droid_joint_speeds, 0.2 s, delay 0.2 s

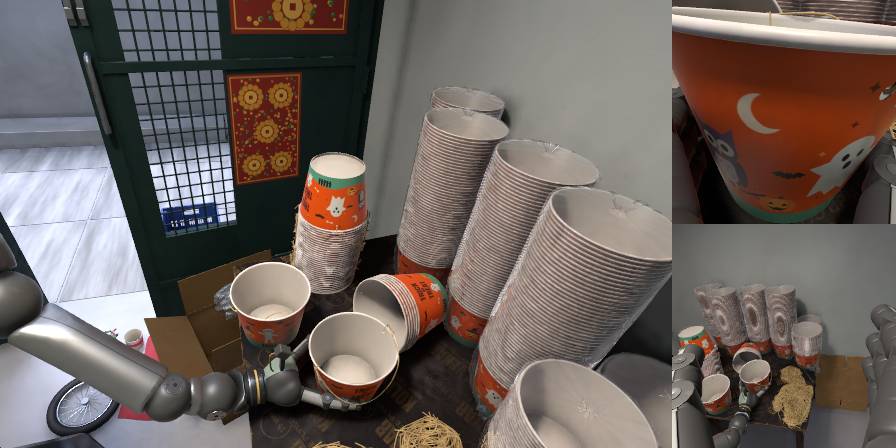R joints 51 23 -3 144 -84 -20 -161, 465 -13 644, 56 82 -7, 83 -56 0, 126, tips 0 -75 145, 23 74 147, 0 74 147, -23 74 147. L joints 8 -6 23 59 27 24 93, 583 508 52, 68 73 -5, 73 -68 -2, 124, tips 0 75 145, 23 -70 147, 0 -66 147, -23 -63 147. Torso joints 792. Camera 738 102 716, -35 73 -59, 87 48 8

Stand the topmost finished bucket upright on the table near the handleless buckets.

[0.00, 0.00, 0.00, 0.00, 0.00, 0.00, 0.00, 0.00, 0.000, 0.000, 0.000, 0.000, 0.000, 0.000, 0.000, 0.000, 0.000, 0.000, 0.000, 0.000, 0.02, 0.01, 0.01, -0.05, -0.01, 0.03, 0.01, 0.15, 0.000, 0.000, 0.000, 0.000, 0.000, 0.000, 0.000, 0.000, 0.000, 0.000, 0.000, 0.000, 0.000]
